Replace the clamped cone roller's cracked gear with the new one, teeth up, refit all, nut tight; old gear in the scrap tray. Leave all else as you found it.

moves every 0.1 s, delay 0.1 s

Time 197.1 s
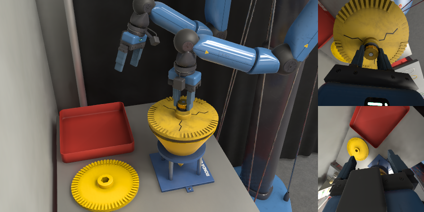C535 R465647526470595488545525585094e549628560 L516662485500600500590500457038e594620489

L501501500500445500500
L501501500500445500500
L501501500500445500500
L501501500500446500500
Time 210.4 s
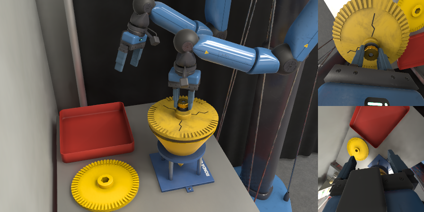C535 R465647526470595488545525585094e549628560 L516662485500600500402500518037e594620489

L501500500500448500500
L501500500499448500500
L501500500500449500500
L501500500500449500500
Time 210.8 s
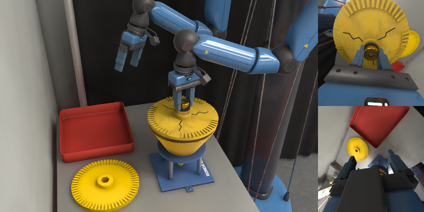C535 R465647526470595488545525585094e548628560 L516662485500600500418500442037e594620489

L501500500500448500500
L501500500500448500500
L501500500500449500500
L501500500500448500500
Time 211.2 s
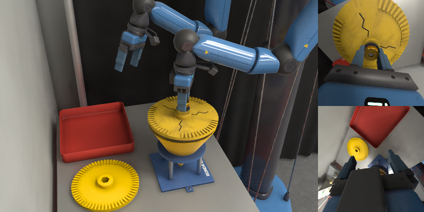C535 R465647526470595488545525585094e548628560 L515662485500600500484500401037e594620489

L501500500500448500500
L501500500500449500500
L501500500500449500500
L501500500500448500500
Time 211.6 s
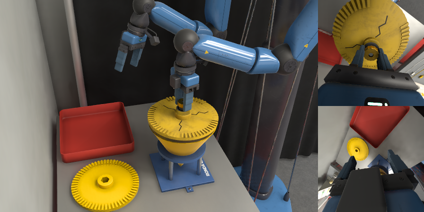C535 R465647526470595488545525585094e549628560 L516662485500600500559500419037e594620489

L501501500500448500500
L501501501500448500500
L501501501500448500500
L501501501500449500500
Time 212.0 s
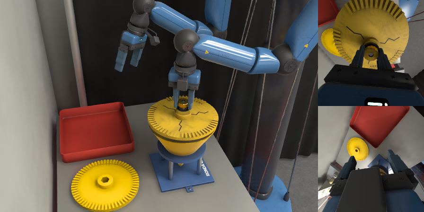C535 R465647526470595488545525585094e549628560 L516662485500600500599500486037e594620489

L501501501500449500500
L501501501500448500500
L501501500500448500500
L501501500500449500500
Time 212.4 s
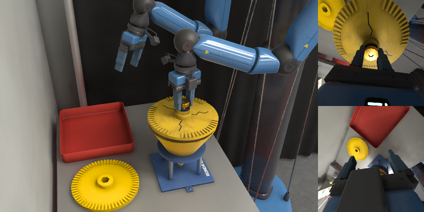C535 R465647526470595488545525585094e549628560 L516662485500600500580500560037e594620489

L501501500500449500500
L500501500500452500500
L500498500500470500500
L500496500
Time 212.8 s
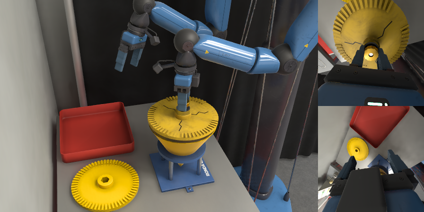C535 R465647526470595488545525585094e549628560 L516662485500600500520500598037e594620489

L500496500500498500500
hold
hold
hold
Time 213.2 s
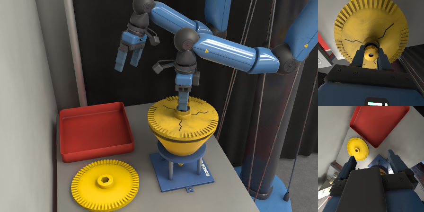C535 R465647526470595488545525585094e548628560 L516661485500600500516500599037e594620489

hold
R506497494500495501500 L500489500500502502500
R512495487501490501500 L500479499499503504500
R517492482501486501500 L504480491499501507500
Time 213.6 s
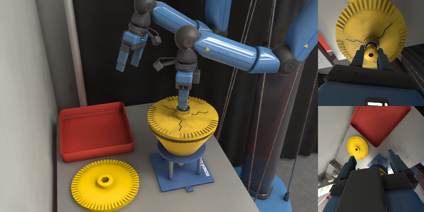C535 R467646524470594486541525588094e549628560 L516658485498600500518501598037e594620489

R520491480501483502500 L510485481499499511500
R522490478501482502500 L516488469499496514500
R523490478501482502500 L521490460498493515500
R522491478501482502500 L523491457498492514500
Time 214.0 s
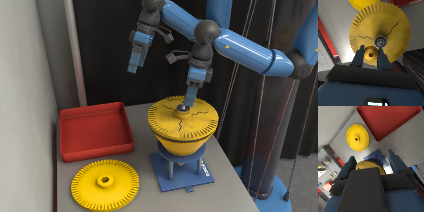C535 R475642515472594481516524596094e551628562 L521651475480598498514505599037e603624487

R521492478502482502500 L524491457498491512500
R521493479502482502500 L526492458497490508500
R521494481501482502500 L528494459497489503500
R521494481501482502500 L529496459497489499500
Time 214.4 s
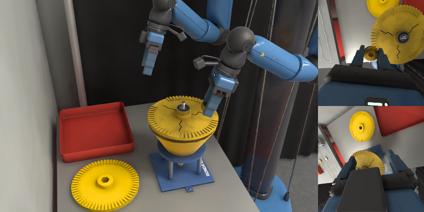C535 R485639505474594476488522597094e551628563 L532648455466594491498509600037e619627486

R521494481502483502500 L531497458497489497500
R522495481502483502500 L531498459498489497500
R522496482502482502500 L529499462498491498500
R522497483502482503500 L523500470498493498500
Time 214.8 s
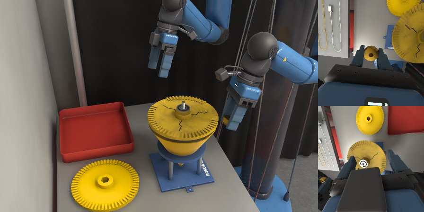C535 R495637497478593472462518591094e551628563 L545647437470594482482513598037e623628486

R522497483502482503500 L517500479499495498500
R521497484502482503500 L509500489499497499500
R520498484502482503500
R520503486503482502500
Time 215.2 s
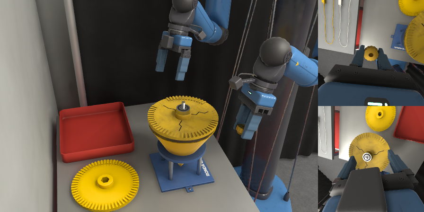C535 R504635490481593470437512577094e550628562 L552647429473594479476515596037e624628485

R518508489503483502500
R515515492503483503500
R513520495503482503500 L500499500
R511524498502483503500
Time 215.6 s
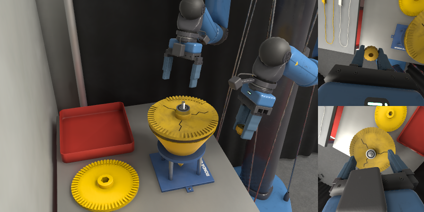C535 R512640485485594470419505558094e550628563 L551647429473594479476515596037e624628485

R509525499502485503500
R506524499502489502500
R503520500501494501500
R501512500
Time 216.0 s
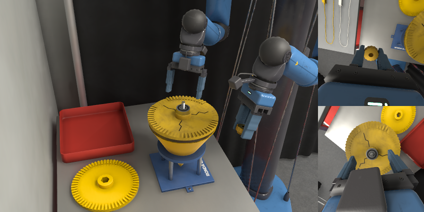C535 R515651484487595471409500541094e552628568 L551647429473594479476515596037e624628485

hold
hold
hold
R501509501500500500476
R501519501
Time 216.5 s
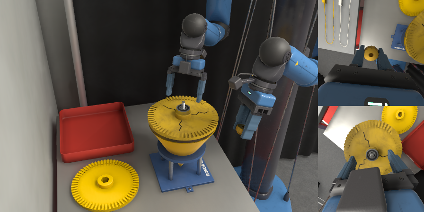C535 R515653484487595471408500540094e552627569 L551647429473594479476515596037e624628485

R500521501
R500518500
R500515500
R500513501
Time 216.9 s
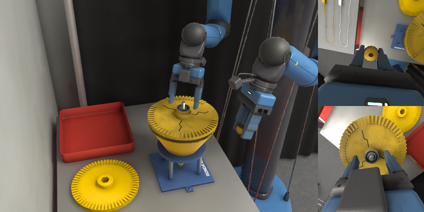C535 R515662484487595471408500540070e554627572 L551647429473594479476515596037e624628485

R500507501
hold
hold
R500500500500500500460
R500500500500500500460
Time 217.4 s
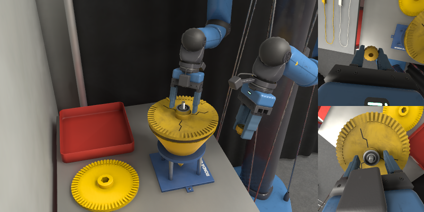C535 R515665484487595471408500540070e554627573 L551647429473594479476515596037e624628485

R500500500500500500460
hold
hold
R500499500500500500460
R500499500500500500460
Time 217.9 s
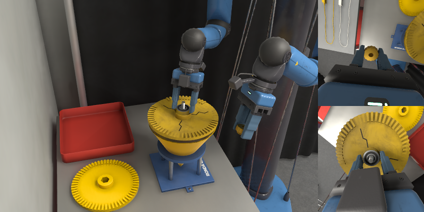C535 R515665484487595471408500540046e554627573 L551647429473594479476515596037e624628485

R500499500499500500490
R501500500500500500490
R501500500500500500490
hold
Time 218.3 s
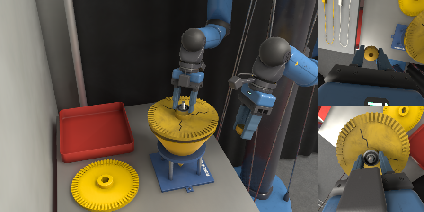C535 R515665484487595471408500540046e554627573 L551647429473594479476515596037e624628485

hold
hold
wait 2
R500486500
R500472500
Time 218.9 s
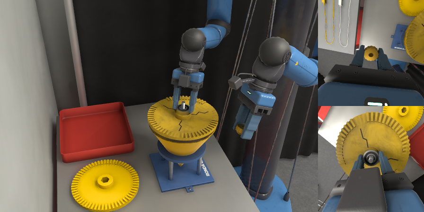C535 R515665484487595470408500540046e554627573 L551647429473594479476515596037e624628485

R501464502501501501500
R501463507503501502500
R501469518507503504500
R502479531511505507500
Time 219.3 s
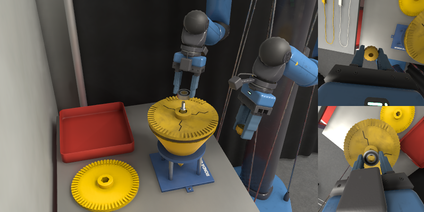C535 R516649487485595473409497541046e552627570 L552647429473594479476515596037e624628485

R505492541509508506500
R506504547505510505500
R507512550502511504500
R507516550500512503500
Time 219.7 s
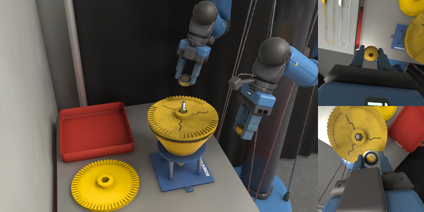C535 R518648505474596486416485551046e555626579 L551647429473594479476515596037e624628485

R507519547500511503500
R506522542500510502500
R506527536499508501500
R505531530498507501500
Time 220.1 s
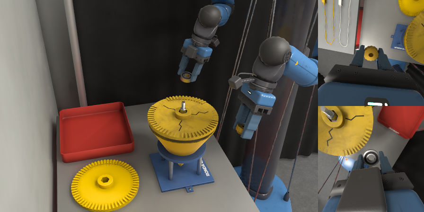C535 R521657525469595490426482565046e562616603 L551647430473594479476515596037e624628485

R504536523497505500500
R504541517497503499500
R504546510497502498500
R504549505496500497500
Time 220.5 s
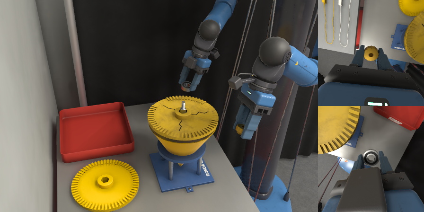C535 R522675534469594489430485570046e569607614 L551647429473594479476515596037e624628485

R503551502495499497500
R503551502495499497500
R503551502496500497500
R502551501496500497500
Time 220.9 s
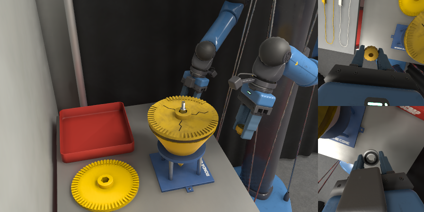C535 R524698535473595482430493571046e577608609 L551647429473594479476515596037e624628485

R502551501496499497500
R502550501497499497500
R501545500
R501538500499500499500
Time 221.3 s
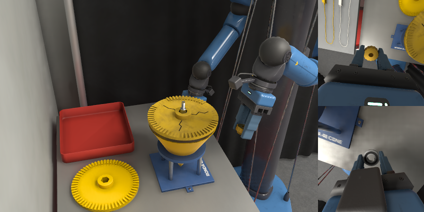C535 R524721536477595478429500570046e581614595 L552647429473594479476515596037e624628485

R500528501
R500518501
R501508500
R501502500
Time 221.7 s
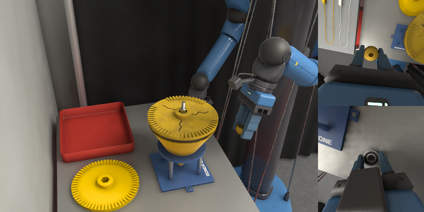C535 R524732536478595477429500570046e577619588 L551647429473594479476515596037e624628485

hold
hold
R500499500500500500526
hold
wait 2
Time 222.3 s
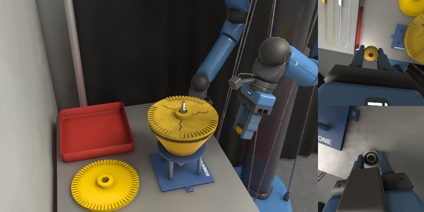C535 R524732536478595477429500570046e577619588 L551647429473594479476515596037e624628485

hold
hold
hold
hold
R500498500500500500510
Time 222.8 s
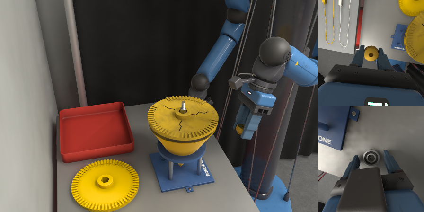C535 R524732536478595477429500570072e577619588 L552647429473594479476515596037e624628485

R500486500
R500472501
R500460504501501500500
R501452505502502500500
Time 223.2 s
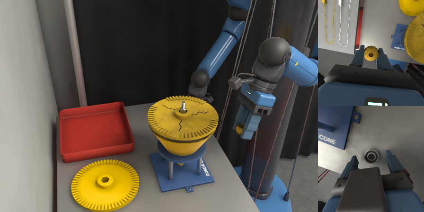C535 R524726536478595477429500570082e580617591 L551647429473594479476515596037e624628485

R501449506503503500500
R500448508504503500500
R500448509504504500500
R500448508503504500500
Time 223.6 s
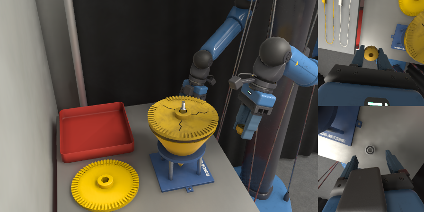C535 R525704539477596482432497573082e586609600 L552647429473594479476515596037e624628485

R499449505503502499500
R499451502503501500500
R498455496502500500500
R497459490501498500500
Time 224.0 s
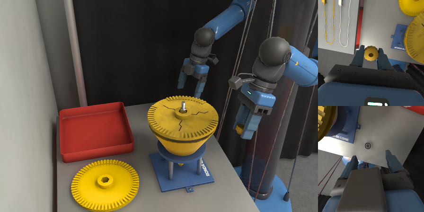C535 R525681541477596487434494575082e589604606 L552647429473594479476515596037e624628485

R496463483499496501500
R495467477498494501500
R494470470498492501500
R493474464497490502500
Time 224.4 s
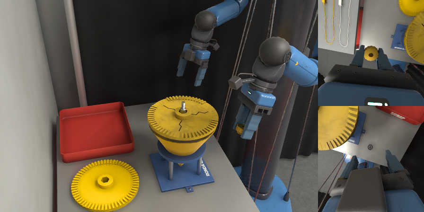C535 R523665534477596485430494571082e581606609 L551647430473594479476515596037e624628485

R492477457495489502500
R492480452494487502500
R492482450493486502500
R492483449494486502500
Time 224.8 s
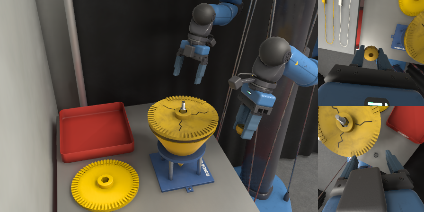C535 R520654516477594475419496559082e569616600 L551647429473594479476515596037e624628485

R492484450495487502500
R493487452496488500500
R495496460501493497500
R497505470507498495500
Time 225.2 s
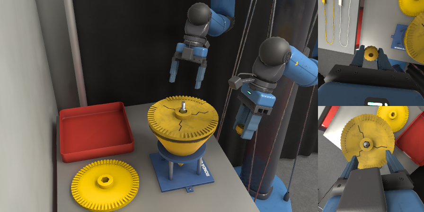C535 R516647493482591464409498541082e558625582 L551647429473594479476515596037e624628485

R499512482507500496500
R500516492504500497500
R500510499502500499500
R500502501
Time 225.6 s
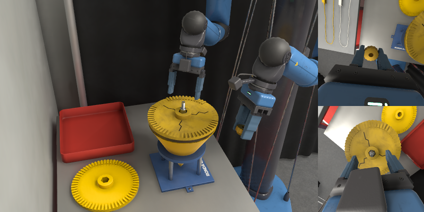C535 R515652484488595472408500540082e552627569 L551647429473594479476515596037e624628485

hold
hold
R500514500
R500528500
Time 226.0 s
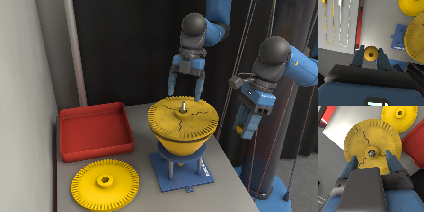C535 R515653485488595472408500540082e552628569 L552647430473594479476515596037e624628485

R500530501
R500526501
R501521501
R501517500
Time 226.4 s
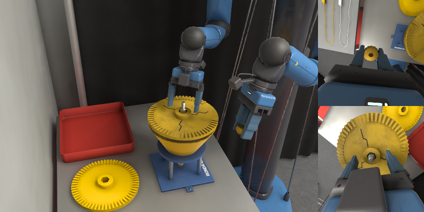C535 R515665484488595472408500540082e554627572 L551647429473594479476515596037e624628485

R500510500
hold
hold
R500499500500500500460
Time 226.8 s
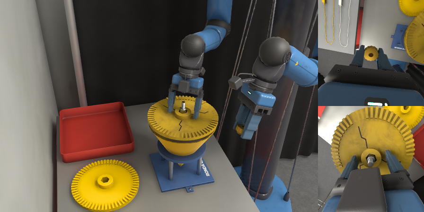C535 R515670484488595472408500540082e554627573 L551647429473594479476515596037e624628485

R500499500500500500460
R500499500500500500460
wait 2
R500500500500500500460
R501500500500500500460
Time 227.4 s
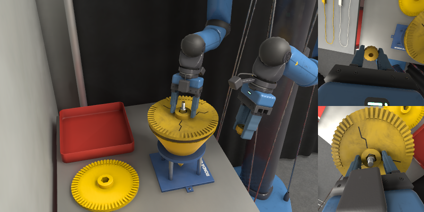C535 R515670484488595472408500540055e554627573 L551647429473594479476515596037e624628485

R501500500500500500490
R500500500500500500490
R500500500500500500490
hold
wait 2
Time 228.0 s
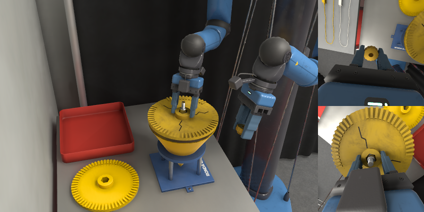C535 R515670484488595472408500540055e554627573 L551647429473594479476515596037e624628485

hold
R500491500
R500482500
R500473500
R501468500
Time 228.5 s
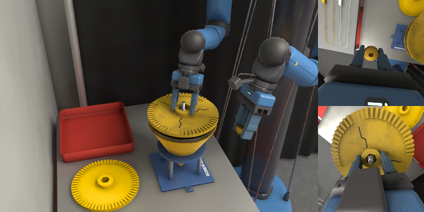C535 R515665484488595473408500540055e554627572 L551647429473594479476515596037e624628485

R501462501499500500500
R499460501499501500500
R491463503499504500500
R481467506500508500500
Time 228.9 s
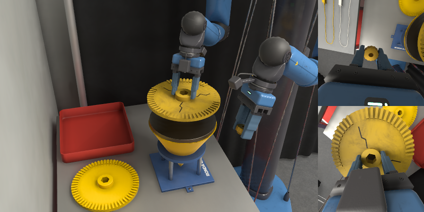C535 R515650485488595472409500541055e552628568 L551647429473594479476515596037e624628485

R470474510500513501500
R461482514500516501500
R456493518500516500500
R454503520500514500500
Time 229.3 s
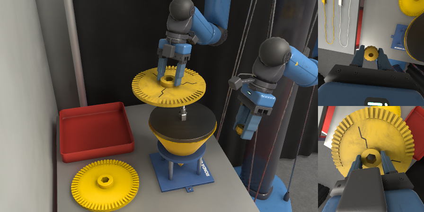C535 R500641490483595475419500558055e549628561 L551647429473594479476515596037e624628485

R454510522500513501500
R454514523500513501500
R455517523500512501500
R456518523500512501500
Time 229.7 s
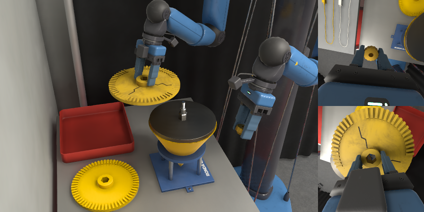C535 R480647499479595479432501573055e546628558 L551647429473594479476515596037e624628485

R458521525500512500500
R460524526500512500500
R461526526500511501500
R463527526501511501500
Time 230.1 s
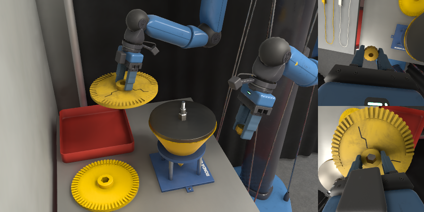C535 R461658510476596483446501584055e543628557 L551647429473594479476515596037e624628485

R464527526501511501500
R464527527500511501500
R464528527500511501500
R464528527500511501500
